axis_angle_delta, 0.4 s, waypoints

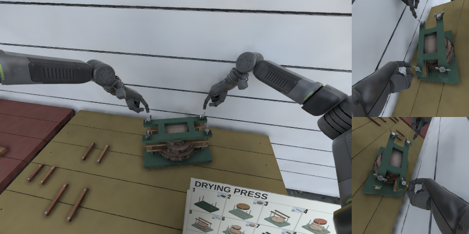R 540 -218 244, -8 -21 -98, 35 91 -22, 0, tips 32 78 94, 29 109 122, 6 40 64, -10 37 59, -22 37 55. L 506 166 245, -13 18 -98, -62 76 22, 0, tips 33 -78 94, 29 -110 121, 5 -40 64, -10 -37 59, -22 -37 55. Base. Camera 72 -3 683, 68 -3 -73, -4 -100 0

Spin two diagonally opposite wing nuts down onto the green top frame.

right position: 0.1 0.2 -0.1; rotation: -0.74 0.50 0.44 0.1; thumb: 0.0 0.0 0.0; index: 0.0 0.1 0.0; middle: 0.0 0.0 0.0; ring: 0.0 0.0 0.0; little: 0.0 0.0 0.0
left position: -0.1 0.2 0.1; rotation: 0.00 0.28 0.96 0.5; thumb: 0.0 0.0 0.0; index: 0.0 0.0 0.0; middle: 0.0 0.0 0.0; ring: 0.0 0.0 0.0; little: 0.0 0.0 0.0
base: 0.0 0.0 0.0
